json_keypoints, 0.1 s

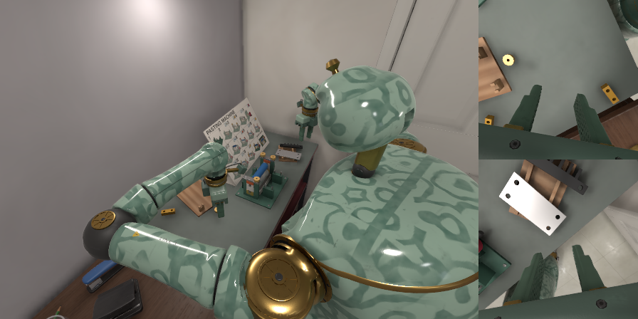R 499 -442 947, 0 1 -100, -18 -98 -1, 38. L 424 120 948, 0 0 -100, -88 47 0, 44. Base. Camera 4 371 1514, 62 -50 -61, -65 -76 -3
{"right": {"points": [499.2, -443.3, 1066.7, 503.9, -413.9, 946.9, 493.5, -470.7, 946.5]}, "left": {"points": [423.9, 119.6, 1068.3, 395.5, 135.0, 948.5, 451.6, 105.1, 948.2]}, "base": [0.0, 0.0, 0.000]}

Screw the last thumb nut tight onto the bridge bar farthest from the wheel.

{"right": {"points": [518.2, -465.8, 1049.1, 515.9, -437.2, 929.0, 521.0, -494.6, 929.1]}, "left": {"points": [437.2, 113.1, 1058.8, 406.9, 120.9, 938.7, 468.7, 106.0, 938.9]}, "base": [0.0, 0.1, 0.000]}
